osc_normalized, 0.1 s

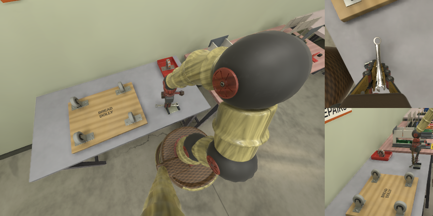R 378 30 70, 5 2 -100, 97 -22 4, 13. Camera 32 174 800, 41 -13 -91, -29 -96 0

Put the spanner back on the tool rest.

[-0.038, -0.070, -0.031, -0.004, -0.001, 0.123, 1.00]
